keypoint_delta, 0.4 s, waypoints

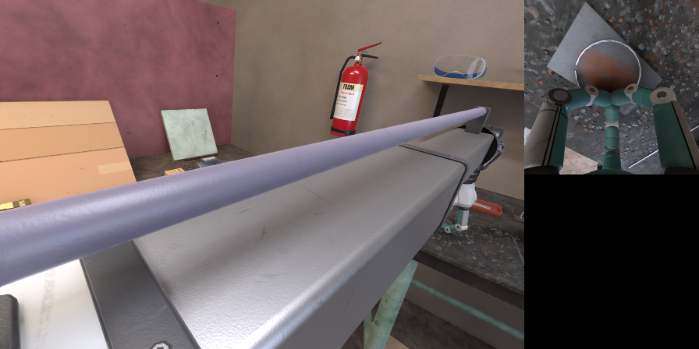R 508 351 552, 10 99 10, 95 -6 -32, 0, tips 0 -7 132, 7 2 132, -8 6 132. Camera 1154, 4 40 91, 100 -9 0

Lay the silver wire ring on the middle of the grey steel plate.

R500500500482501506518499494t500490501i508506500m493503501
